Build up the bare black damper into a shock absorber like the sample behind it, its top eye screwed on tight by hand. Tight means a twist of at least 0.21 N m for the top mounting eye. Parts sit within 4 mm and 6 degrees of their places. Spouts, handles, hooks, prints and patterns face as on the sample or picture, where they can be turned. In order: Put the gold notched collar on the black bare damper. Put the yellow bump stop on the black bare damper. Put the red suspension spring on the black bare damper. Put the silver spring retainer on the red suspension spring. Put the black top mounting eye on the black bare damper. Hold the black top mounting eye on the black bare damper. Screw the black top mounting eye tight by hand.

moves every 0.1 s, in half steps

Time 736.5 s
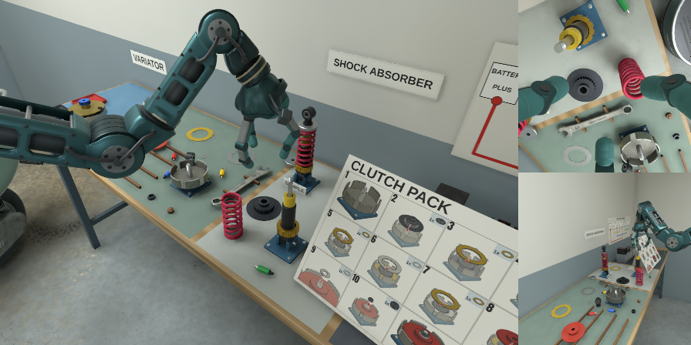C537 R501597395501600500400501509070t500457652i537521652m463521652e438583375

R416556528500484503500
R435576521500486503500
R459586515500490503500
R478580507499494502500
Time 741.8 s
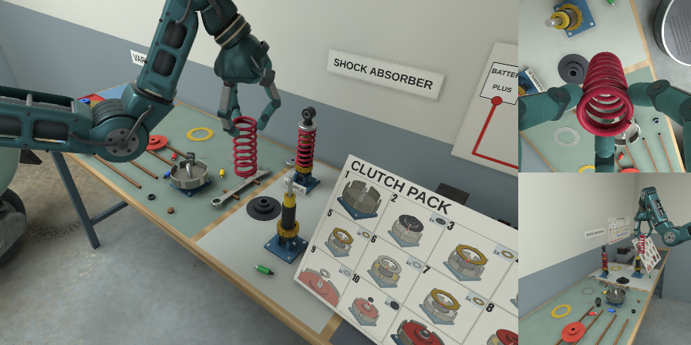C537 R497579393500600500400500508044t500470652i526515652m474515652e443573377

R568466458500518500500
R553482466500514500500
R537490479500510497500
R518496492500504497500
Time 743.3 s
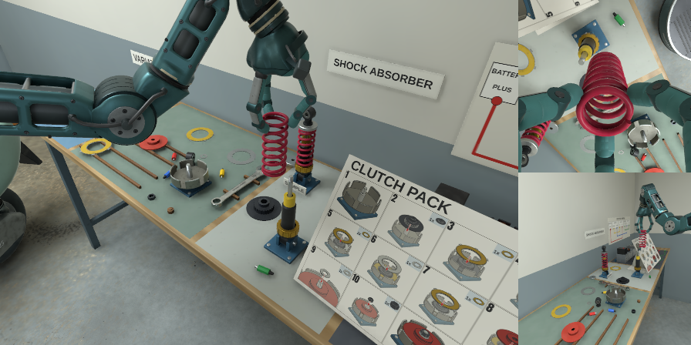C537 R510574385500600500402500519044t500470652i526515652m474515652e449563372

R523502510
R538510514
R544522516
R532538512
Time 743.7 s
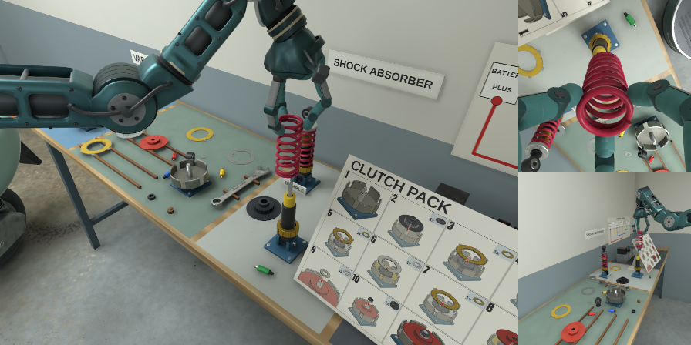C537 R518577388499600500402500519044t500470652i526515652m474515652e450558373

R516556506
R503568503
R499572502
R497562500
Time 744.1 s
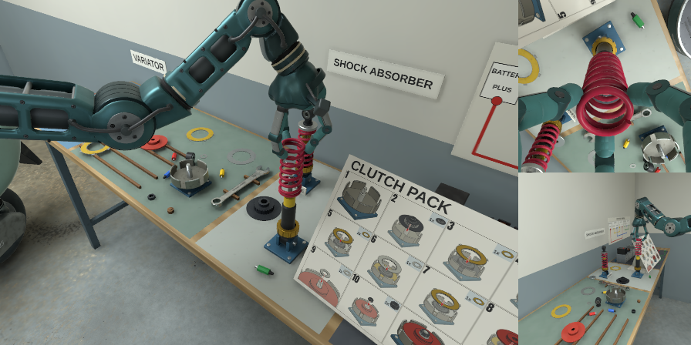C537 R519592389500600500402500519044t500470652i526515652m474515652e448565372

R498552499
R500542500
R500538500i481487491m519489492
R498536499
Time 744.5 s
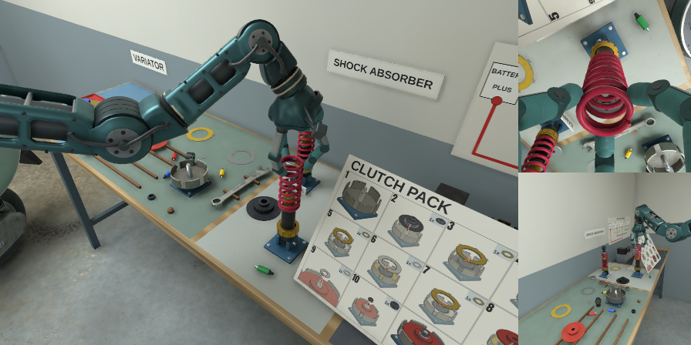C537 R519601389500600500402500519044t500470652i526515652m474515652e446571371

R498540499i481487491
R498548499i481488491
R500552500i481488491m518489492
R498546499i481488491m518489492
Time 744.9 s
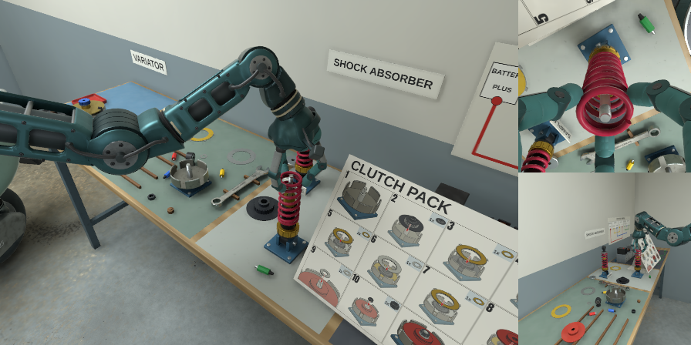C537 R519612389500600500402500519044t500470652i526515652m474515652e444576370

R498532499i481488491m518489492
R498516499t500515495i481488491m518489492
Ri481488491m518489492
Ri481488491m518489492
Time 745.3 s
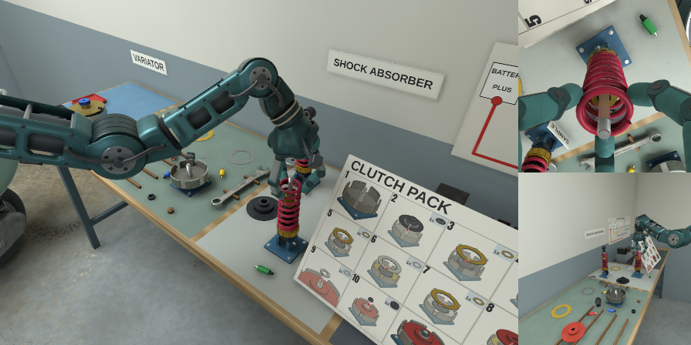C537 R519615388500600500402500519044t500470652i526515652m474515652e443578370

Ri481488491m518489492
R500502503t500511496i486491494m514492494
Rt500504499i495497499m505497499
Rt500499500i501500500m499500500
Rt500499500m499501500
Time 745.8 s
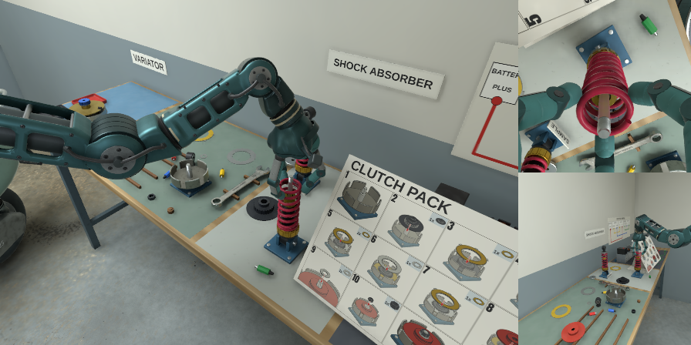C537 R519615388500600500402500519047t500469652i528516653m473516652e443578370

R500502500t500498500i501501500m498501500
Rt500498500i501501500m498501500
Rt500495500i504502500m496502500
Ri504502500m496502500
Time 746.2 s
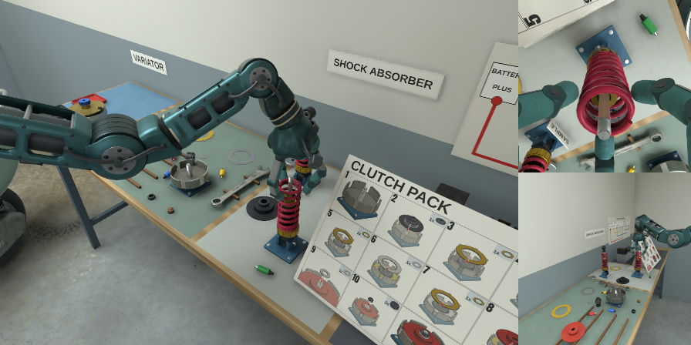C537 R519615389500600500402500519054t500465652i531518653m470517652e443578370

hold
Ri501501500m498501500
R500496500t500498500i502501500m497502500
R500486500t500496500i503502500m496502500
R500470500
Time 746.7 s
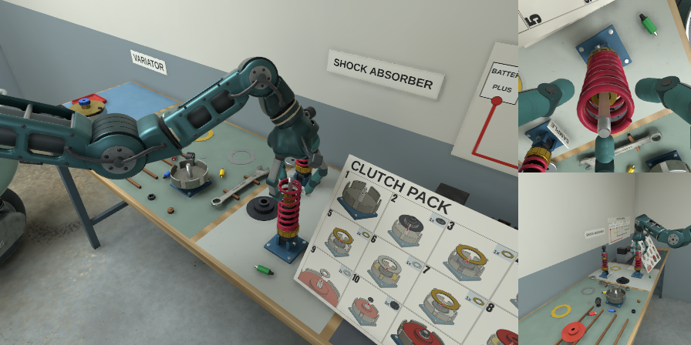C537 R519614389500600500402500519061t500461652i534520653m466519652e443578370

R500448500
R497430500t500498500i502501500m498501500
R483426501t500497500i502501500m498501500
R466432503500498500500m498501500
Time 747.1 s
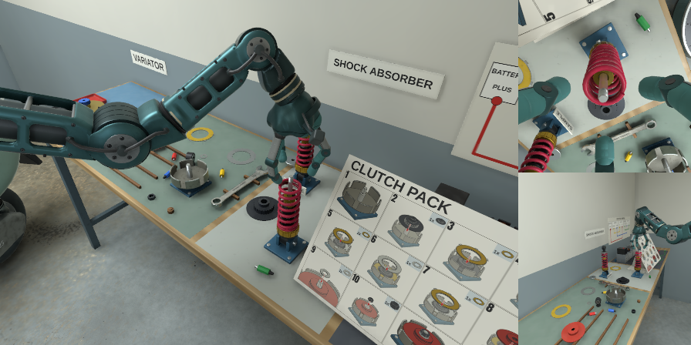C537 R517601389500600500402500519067t500458652i536521653m464521652e445573371

R438448505500496500500
R413462507499494502500
R407474507499494502500
R418480506500494503500
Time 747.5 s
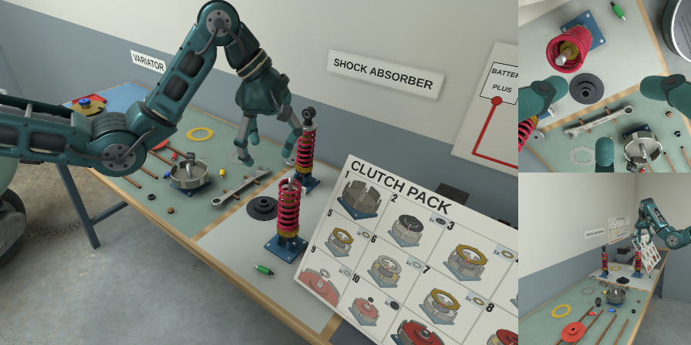C537 R502592390501600500401501515070t500457652i537521653m463521652e440580373

R439488503500494503500
R459492502
R479496500
hold
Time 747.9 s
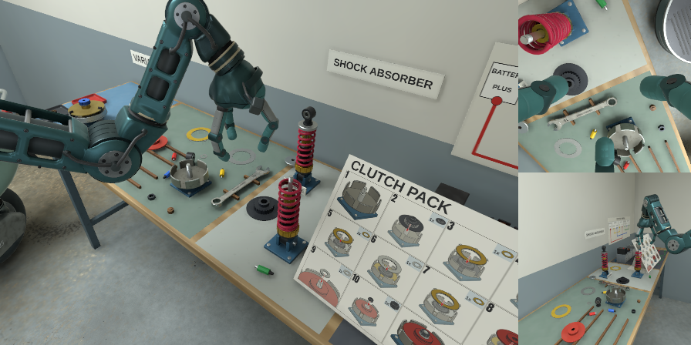C537 R492590390501600500401501512070t500457652i537521653m463521652e437584375

hold
hold
hold
hold
R502500501
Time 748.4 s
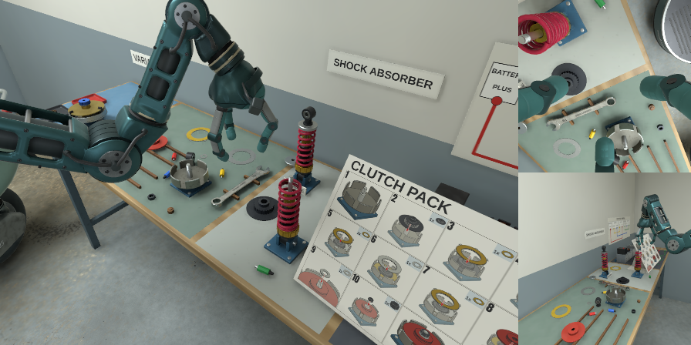C537 R492590390500600500401500513070t500457652i537521653m463521652e437584375

R502502501
R502502501
hold
hold
hold
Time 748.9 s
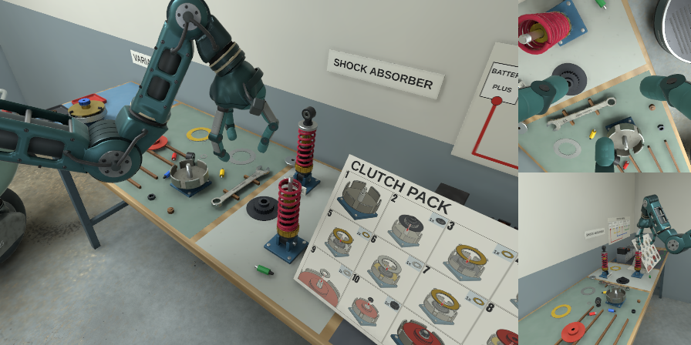C537 R493590390500600500401500513070t500457652i537521653m463521652e437584375

B507500503
B518500509
B532500516
B544501522
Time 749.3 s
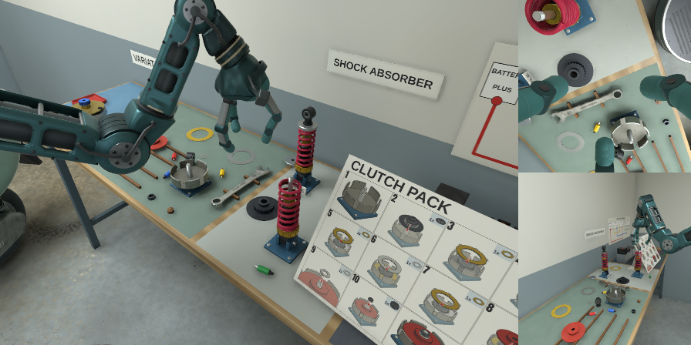C537 R496590400500600501400500510070t500457652i537521653m463521652e440584382

B554501527
B560502529
B564502530
R497498500 B566502531
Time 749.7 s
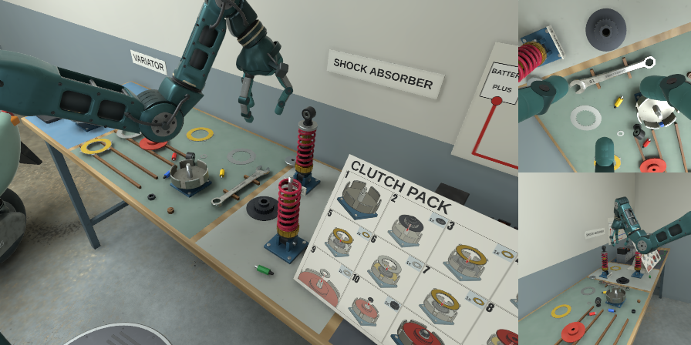C537 R504590434500600500400500501070t500457652i537521653m463521652e449584408

B565502530
B560502528
B552501525
B542501519
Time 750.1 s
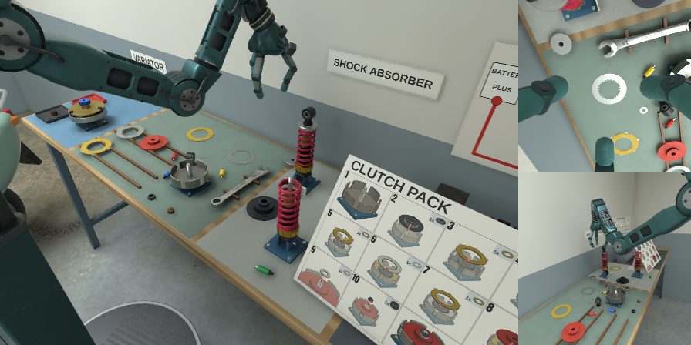C537 R509591466500600500400500493070t500457652i537521653m463521652e456584436

B530501515
R498496490 B517500508
hold
hold
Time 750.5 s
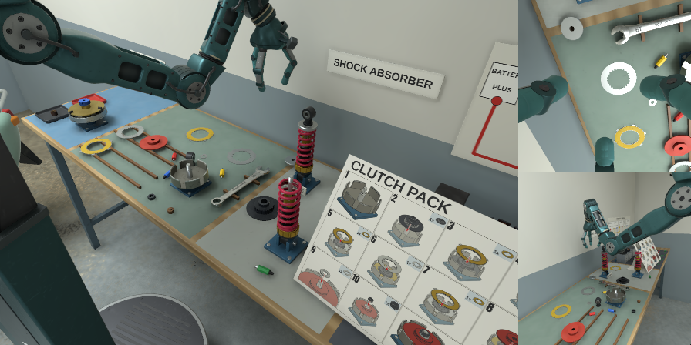C537 R509591473500600500400500491070t500457652i537521653m463521652e458584446

hold
hold
hold
hold
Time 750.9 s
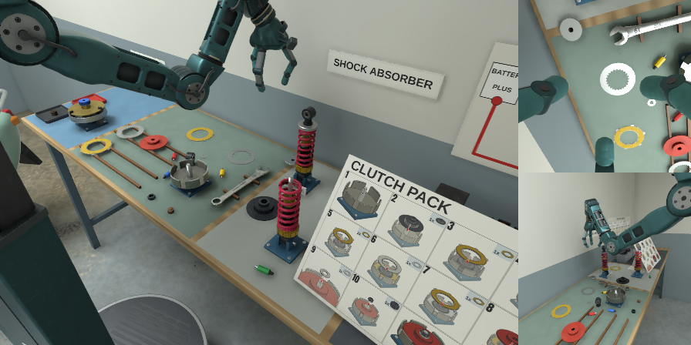C537 R509590473500600500400500491070t500457652i537521653m463521652e458584445

hold
hold
R506510500500498500500
R513526503500494500500
